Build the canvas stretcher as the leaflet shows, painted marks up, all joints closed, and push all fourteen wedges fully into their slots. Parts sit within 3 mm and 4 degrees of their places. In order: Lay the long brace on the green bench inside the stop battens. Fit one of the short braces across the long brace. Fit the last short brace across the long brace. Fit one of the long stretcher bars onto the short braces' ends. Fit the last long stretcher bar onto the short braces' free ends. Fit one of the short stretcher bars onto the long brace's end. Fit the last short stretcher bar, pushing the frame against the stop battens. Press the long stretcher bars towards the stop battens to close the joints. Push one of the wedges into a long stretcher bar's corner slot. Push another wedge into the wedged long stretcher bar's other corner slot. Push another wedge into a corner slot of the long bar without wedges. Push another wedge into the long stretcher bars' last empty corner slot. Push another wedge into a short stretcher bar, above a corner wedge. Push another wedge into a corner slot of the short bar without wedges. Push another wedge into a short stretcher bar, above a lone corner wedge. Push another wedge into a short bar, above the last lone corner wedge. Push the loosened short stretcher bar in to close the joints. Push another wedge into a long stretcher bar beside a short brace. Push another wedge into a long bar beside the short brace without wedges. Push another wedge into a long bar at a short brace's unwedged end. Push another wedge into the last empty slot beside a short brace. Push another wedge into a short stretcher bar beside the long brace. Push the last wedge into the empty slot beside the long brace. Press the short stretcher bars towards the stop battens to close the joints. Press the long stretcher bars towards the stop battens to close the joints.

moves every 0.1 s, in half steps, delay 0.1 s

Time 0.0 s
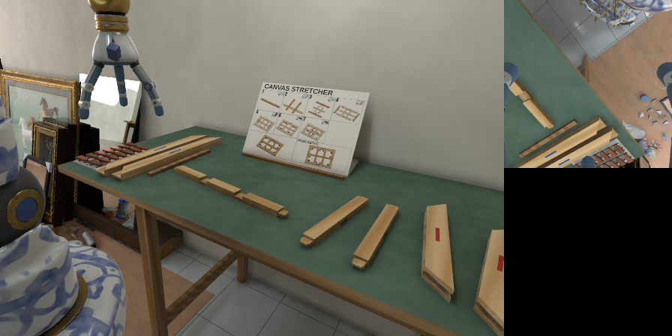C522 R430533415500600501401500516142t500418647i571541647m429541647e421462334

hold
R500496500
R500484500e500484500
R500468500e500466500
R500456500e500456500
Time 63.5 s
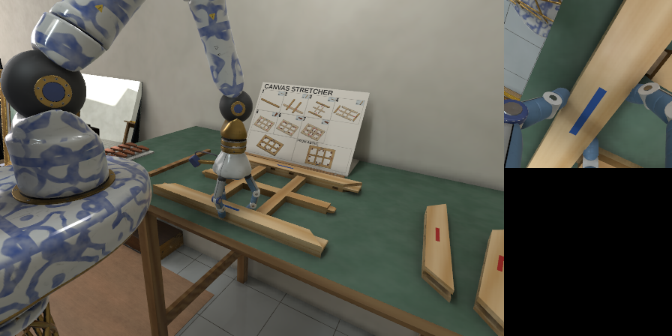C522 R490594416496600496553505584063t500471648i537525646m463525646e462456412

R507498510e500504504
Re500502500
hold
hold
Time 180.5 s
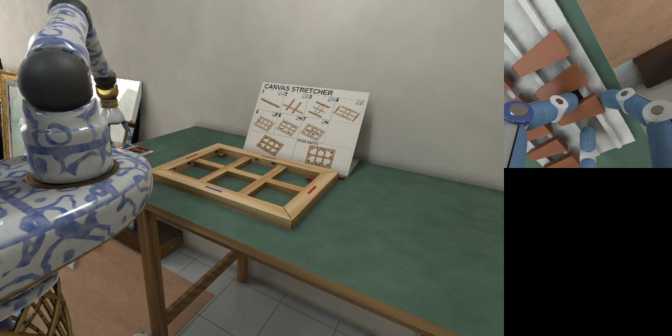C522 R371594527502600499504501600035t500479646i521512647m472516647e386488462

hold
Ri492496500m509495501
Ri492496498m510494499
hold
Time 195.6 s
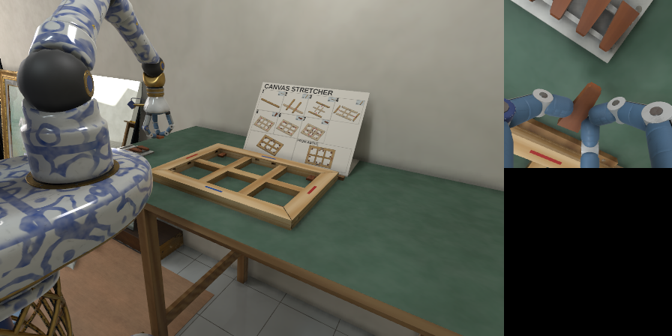C522 R415582522500600500541500591012t500476633i507505633m494506633e406471458

R486502508500400500500
R487504506500400500500
R485502505499400502500
R487502506499400502500
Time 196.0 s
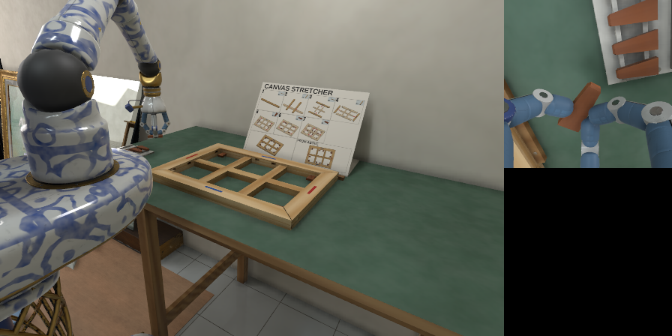C522 R412582523500600500467500594012t500476633i508505633m494506633e411471458

R486502508499400502500e517504503
R486502508499398502500
R484502507500398500500
R487502506500400500500
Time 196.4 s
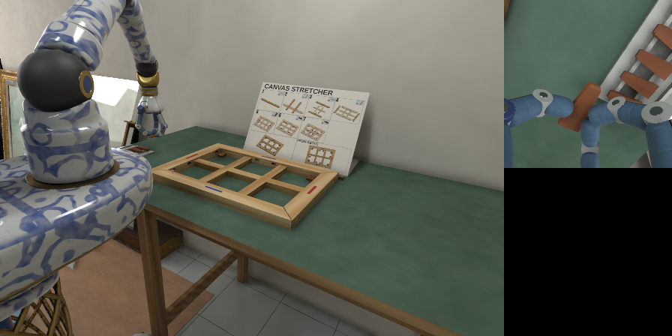C522 R409582524500600500407500537012t500476633i508505633m494506633e417472459

R487502506500400500500
R486502508499398502500
R486502508499398502500
R484502507500400500500
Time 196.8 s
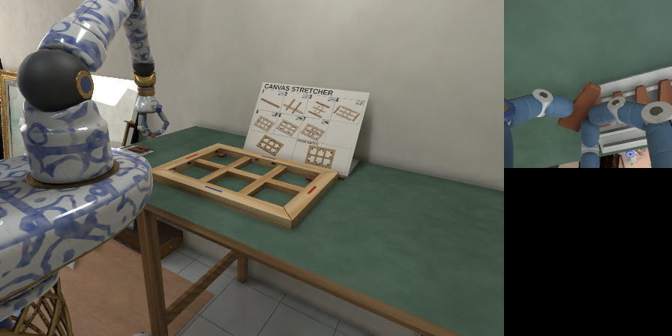C522 R406582525500600500407500462012t500476634i508505633m494506633e422474460

R483502509500400500500
R482502508499398502500
R479502508499398502500
R470502512500408500500
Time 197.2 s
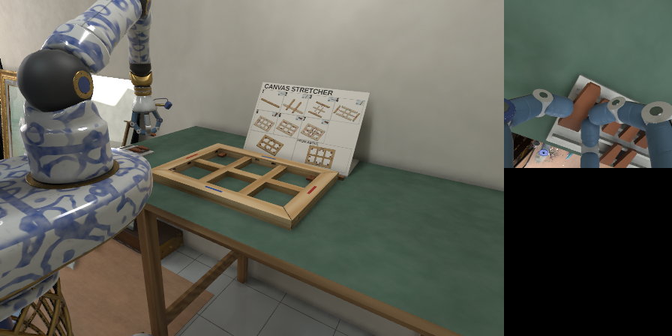C522 R402581526499600500459500409012t500476634i508505633m494506633e426477461

R446502521500448500500
R423504529500498500500
R409510532500546500500
R412518531501574498500
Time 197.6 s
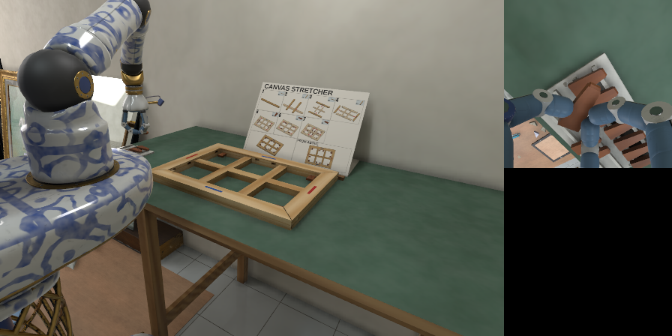C522 R389582531499600500482500402012t500476634i508505633m494506633e417484465

R441538521501558498500
R471554510502530501500
R492540505502510501500
hold
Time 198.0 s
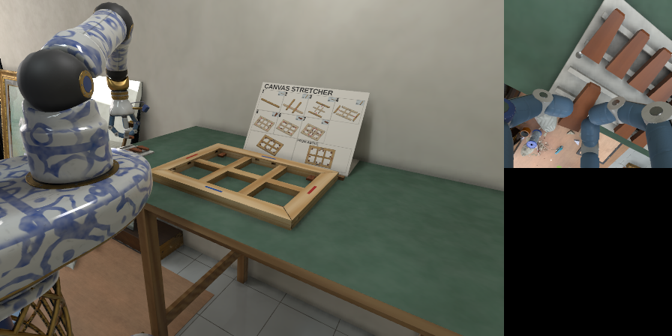C522 R379590534500600500449500414012t500476634i508505633m494506633e409492468

hold
hold
R498516503
R497530505501498498500
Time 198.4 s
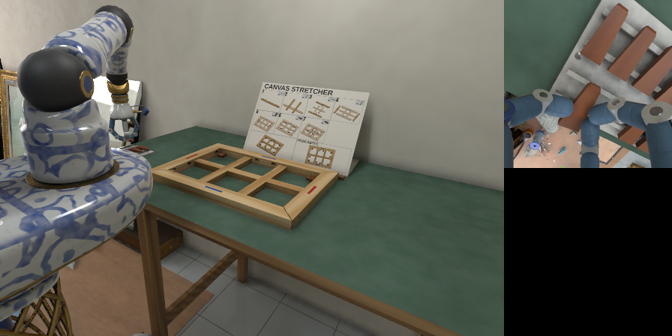C522 R378591534500600500449500414012t500476634i508505633m494506633e409492469

R497530505
R499522502
R499516502
R501510503
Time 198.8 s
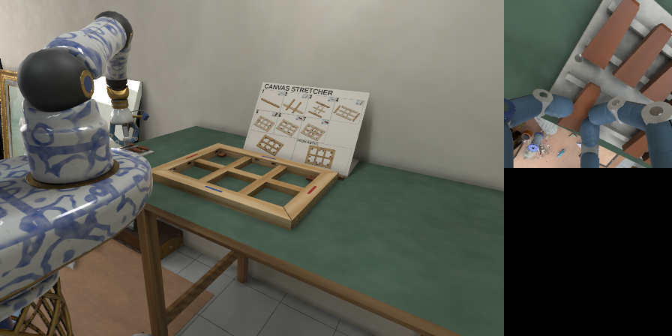C522 R378596534500600501450501413012t500476634i508505633m494506633e408495469

R501506503i497495496
hold
hold
Rt500504498i499497498m500498499
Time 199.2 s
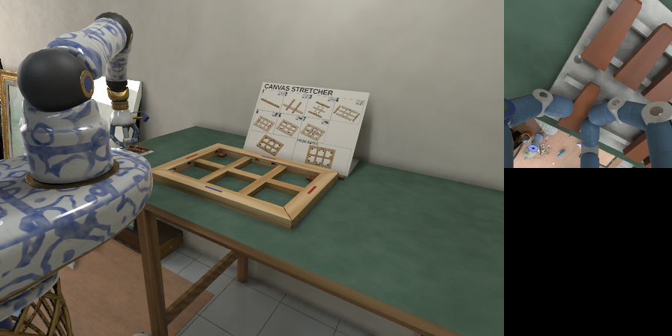C522 R378597534500600501450501413012t500476634i508505633m494506633e408495469

Rt500500501i500500501m500500501
Rt500499500i501500500m499500500
Rt500498499i502501500m498501500
Rt500498499i502501500m497501500
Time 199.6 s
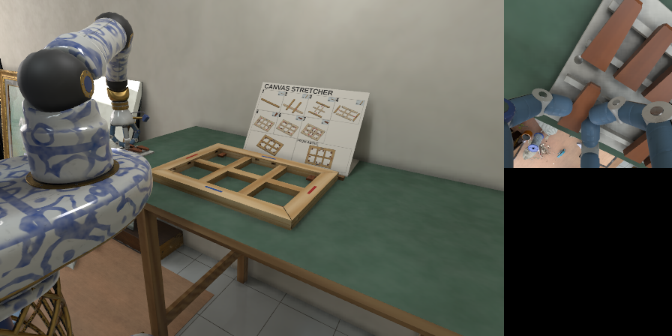C522 R378597534500600501450501413013t500475634i508505633m494506633e408495469

Rt500497499i503502500m497502500
Rt500494500i511506500m488506500
Rt500495500i512507500m486506500
Rt500499500i510505500
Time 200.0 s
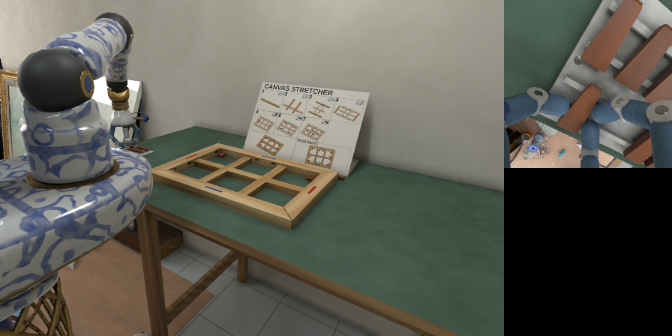C522 R378597534500600501450501413023t500471633i513508633m489509633e408495469

Rt500503499m494502500
Rt500505499
Rt500505500
hold
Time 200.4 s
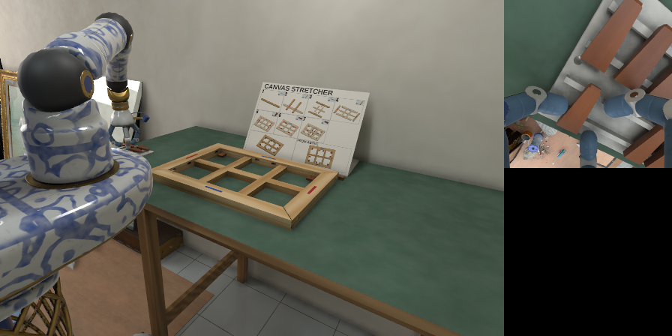C522 R378597534500600501450501413037t500471632i522513633m478513633e408495469

hold
R498490503
R498480503499502502500
R499472502
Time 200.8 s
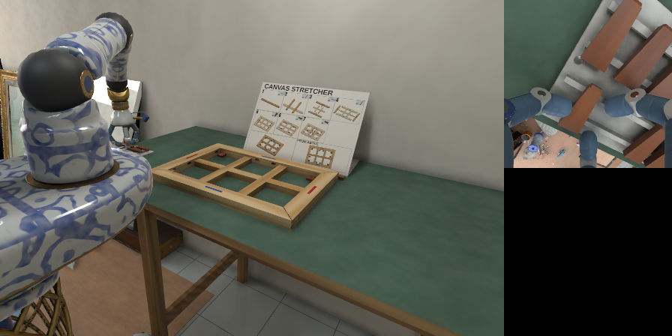C522 R378595534500600501450501413035t500474633i522513633m478513633e409494469

R499468502
R499460502498512499500
R500456504500528500500
R503472506500556500500
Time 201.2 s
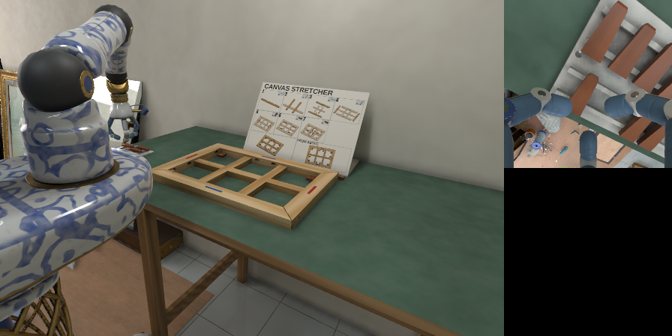C522 R378587534500600501444500417035t500474633i522513633m478513633e409489467

R506488510500584500500
R506498513500596500500
R507500511500596500500
R506500510501596498500
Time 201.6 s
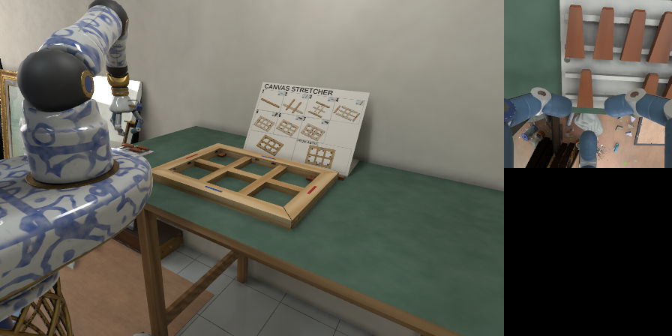C522 R379584536500600501407500465035t500474633i522513633m478513633e406488467

R506500510501598498500
R506502510501598498500
R507502511501598498500
R507502511501598498500
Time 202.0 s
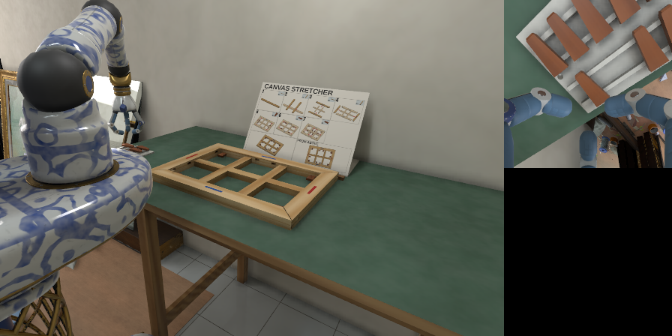C522 R381584537501600501407500537035t500474633i522513633m478513633e402489466

R507502511501596498500
R507502511501598498500
R506504510501598498500
R506506510503594499500
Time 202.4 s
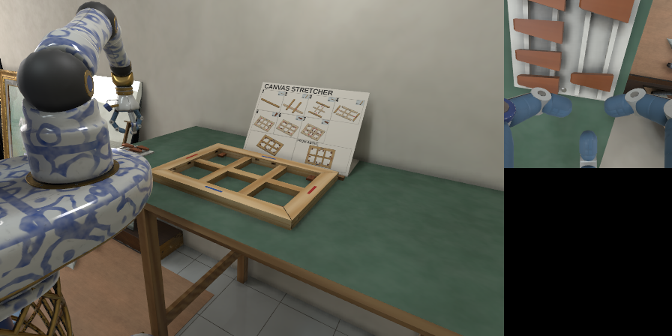C522 R383584539502600500455501590035t500474633i522513633m478513633e398491467

R507510509503586499500
R503508506500554500500
hold
hold
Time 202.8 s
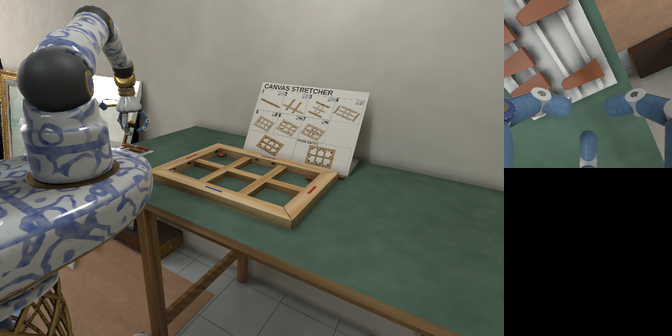C522 R384585540502600500505500600035t500474633i522513633m478513633e397493467

hold
R501502503500500500500t500514501i493496503m506496503
hold
Rt500512500i493496502m504497503
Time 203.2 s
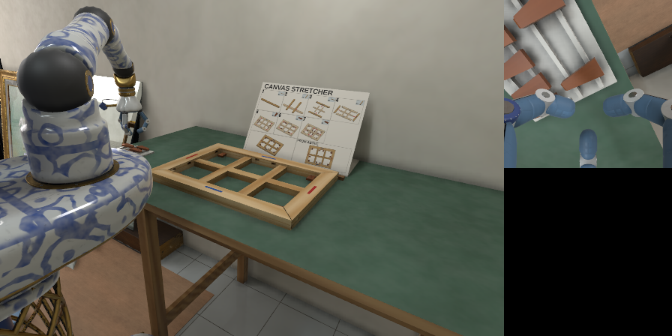C522 R384585540501600500505500600023t500485634i518510635m481511635e397493467

Rt500504501i494497502m499500504
R498502503t500501502i497498503m497502504
Ri499500503m497502504
Rt500499502i502501504m496502504
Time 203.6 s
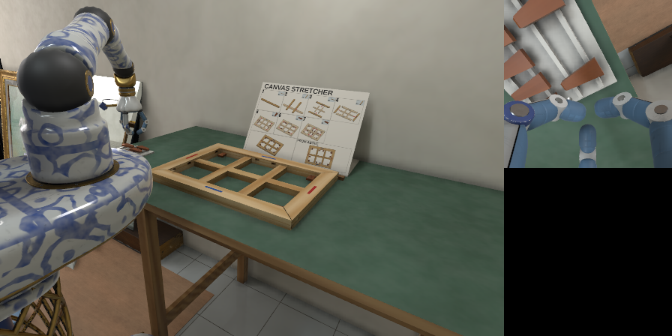C522 R384585540501600500505500600017t500489635i514508638m480511639e397493467

Rt500499502i503502504m496502504
Rt500499502i503502504m496502504
Ri504502504m496503504
Rt500499502i504502504m496502503
Rt500496505i503502503
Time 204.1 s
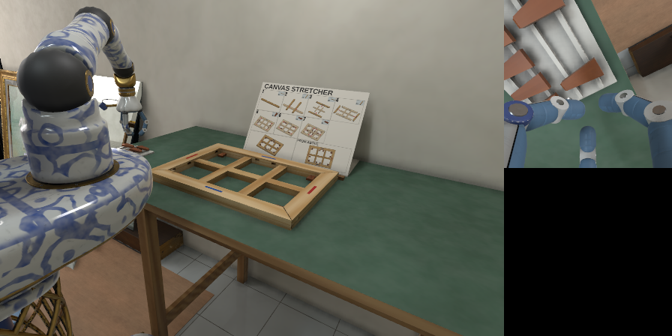C522 R384585540501600500505500600027t500488638i519511644m474515645e397493467

Rt500492508
Rt500493506
hold
hold
hold
